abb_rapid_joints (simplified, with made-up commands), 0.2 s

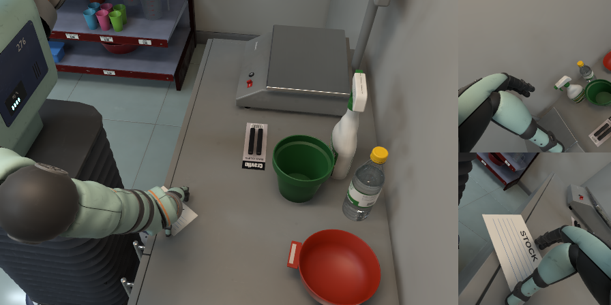R joints 100 47 -132 108 34 6 46, 398 -97 11, 0 2 -100, 13 99 2, 81, tips 13 -10 103, 18 89 104, 4 89 105. L joints 131 57 -77 69 135 -116 80, 518 163 567, 0 0 -100, -100 0 0, 81, tips 13 10 103, 18 -89 104, 3 -90 105. Torso joints 297. Camera 594 -580 820, -9 65 -76, 99 14 0
T_ROB_R: MoveAbsJ [100.1,46.7,-131.9,107.5,33.7,6.3,45.9], v10, fine, tool0;
T_ROB_R: g_MoveTo 80.6;
T_ROB_R: Set_thumb [12.6,-10.2,103.0];
T_ROB_R: Set_index [17.8,89.0,104.3];
T_ROB_R: Set_middle [4.0,89.1,105.1];
T_ROB_L: MoveAbsJ [131.2,56.7,-77.1,68.7,134.7,-116.2,80.4], v10, fine, tool0;
T_ROB_L: g_MoveTo 80.6;
T_ROB_L: Set_thumb [12.7,10.3,103.3];
T_ROB_L: Set_index [17.8,-89.0,104.3];
T_ROB_L: Set_middle [3.4,-89.5,105.3];
Set_torso [297.1];

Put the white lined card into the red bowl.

T_ROB_R: MoveAbsJ [104.1,46.3,-134.1,108.9,34.2,7.5,47.2], v80, fine, tool0;
T_ROB_R: Set_thumb [12.7,-8.2,104.0];
T_ROB_R: Set_index [17.8,88.0,104.8];
T_ROB_R: Set_middle [4.5,84.7,106.1];
T_ROB_L: MoveAbsJ [131.3,56.8,-77.0,68.7,134.7,-116.2,80.4], v10, fine, tool0;
